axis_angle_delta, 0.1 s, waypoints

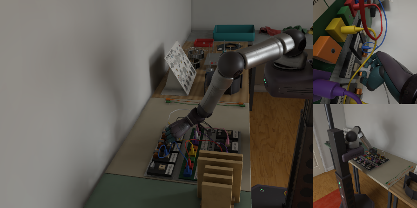R 587 175 50, 70 -16 -69, 31 95 10, 2, tips 18 34 106, 18 58 108, 6 44 65, -10 43 57, -22 42 52. Base. Camera 279 1360 885, 25 -85 -46, -97 -25 -6

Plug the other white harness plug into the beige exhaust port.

position: -0.3 0.1 -0.1; rotation: -0.24 0.93 -0.27 0.1; gripper: 0.1; thumb: 0.0 0.3 -0.1; index: 0.1 -0.6 -0.3; middle: 0.0 0.1 -0.1; ring: 0.0 0.0 -0.1; little: 0.0 0.0 0.0
base: 0.0 0.0 0.0
